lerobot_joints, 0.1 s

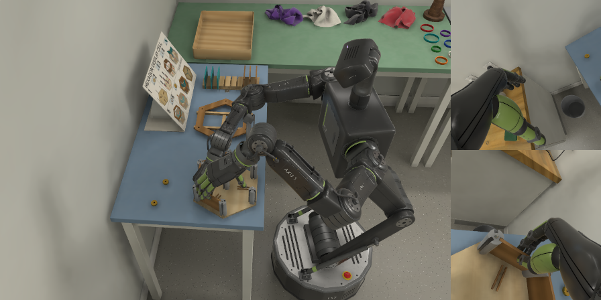R joints 80 6 -79 70 66 -60 16, 566 111 938, 2 0 -100, 66 75 1, 2, tips 16 39 125, 24 55 126, 6 55 126, -10 43 56, -21 40 52. L joints 125 50 -80 73 86 -98 23, 523 341 1287, -1 0 -100, -100 0 1, 96, tips 15 12 123, 21 -106 124, 4 -106 125, -13 -107 122, -28 -104 102. Torso joints 403. Base. Camera 549 1027 2207, -4 -67 -75, -100 9 -3
{"right_j1.pos": 79.6, "right_j2.pos": 5.6, "right_j3.pos": -78.8, "right_j4.pos": 70.3, "right_j5.pos": 66.2, "right_j6.pos": -59.5, "right_j7.pos": 16.1, "right_grip.pos": 2, "right_thumb_x.pos": 15.7, "right_thumb_y.pos": 38.6, "right_thumb_z.pos": 124.8, "right_index_x.pos": 24.1, "right_index_y.pos": 55.1, "right_index_z.pos": 126.0, "right_middle_x.pos": 6.5, "right_middle_y.pos": 55.4, "right_middle_z.pos": 125.5, "right_ring_x.pos": -10.1, "right_ring_y.pos": 42.9, "right_ring_z.pos": 56.4, "right_little_x.pos": -21.2, "right_little_y.pos": 40.2, "right_little_z.pos": 52.2, "left_j1.pos": 124.9, "left_j2.pos": 49.6, "left_j3.pos": -80.3, "left_j4.pos": 72.7, "left_j5.pos": 86.4, "left_j6.pos": -97.9, "left_j7.pos": 22.7, "left_grip.pos": 100, "left_thumb_x.pos": 15.1, "left_thumb_y.pos": 12.0, "left_thumb_z.pos": 123.1, "left_index_x.pos": 21.1, "left_index_y.pos": -105.7, "left_index_z.pos": 124.2, "left_middle_x.pos": 4.0, "left_middle_y.pos": -106.2, "left_middle_z.pos": 125.3, "left_ring_x.pos": -12.5, "left_ring_y.pos": -106.9, "left_ring_z.pos": 121.5, "left_little_x.pos": -28.1, "left_little_y.pos": -104.4, "left_little_z.pos": 102.2, "t1.pos": 402.7, "forward.pos": 0.0, "left.pos": 0.0, "turn_left.pos": 0.0}

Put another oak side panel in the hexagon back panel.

{"right_j1.pos": 79.5, "right_j2.pos": 5.6, "right_j3.pos": -78.8, "right_j4.pos": 70.2, "right_j5.pos": 66.1, "right_j6.pos": -59.5, "right_j7.pos": 16.1, "right_grip.pos": 2, "right_thumb_x.pos": 15.7, "right_thumb_y.pos": 37.5, "right_thumb_z.pos": 124.9, "right_index_x.pos": 24.2, "right_index_y.pos": 56.2, "right_index_z.pos": 126.1, "right_middle_x.pos": 6.6, "right_middle_y.pos": 56.4, "right_middle_z.pos": 125.6, "right_ring_x.pos": -10.3, "right_ring_y.pos": 43.1, "right_ring_z.pos": 56.0, "right_little_x.pos": -20.6, "right_little_y.pos": 40.1, "right_little_z.pos": 52.6, "left_j1.pos": 124.9, "left_j2.pos": 49.5, "left_j3.pos": -80.3, "left_j4.pos": 72.6, "left_j5.pos": 86.4, "left_j6.pos": -97.9, "left_j7.pos": 22.6, "left_grip.pos": 100, "left_thumb_x.pos": 15.1, "left_thumb_y.pos": 12.0, "left_thumb_z.pos": 123.1, "left_index_x.pos": 21.1, "left_index_y.pos": -105.7, "left_index_z.pos": 124.2, "left_middle_x.pos": 4.0, "left_middle_y.pos": -106.2, "left_middle_z.pos": 125.3, "left_ring_x.pos": -12.5, "left_ring_y.pos": -106.9, "left_ring_z.pos": 121.5, "left_little_x.pos": -28.1, "left_little_y.pos": -104.4, "left_little_z.pos": 102.2, "t1.pos": 402.7, "forward.pos": 0.0, "left.pos": 0.0, "turn_left.pos": 0.0}
